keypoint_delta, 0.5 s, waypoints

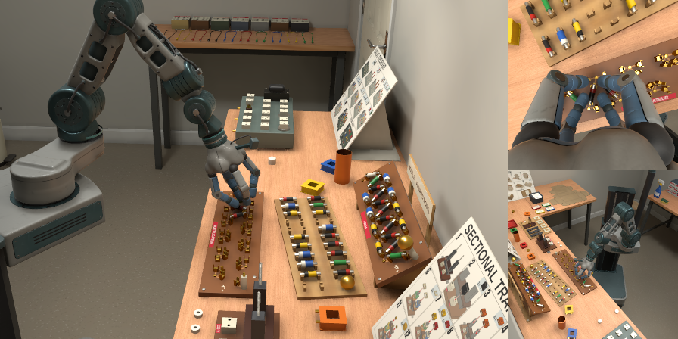R -21 732 1345, 40 91 -7, -84 34 -42, 29, tips 0 -24 157, 24 0 158, 0 24 158, -24 0 158. Base. Camera 794, 1 44 90, 100 -1 0

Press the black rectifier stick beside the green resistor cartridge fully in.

R502509523501495451494493467t500500500i500500500m500500500r500500500 B500500500
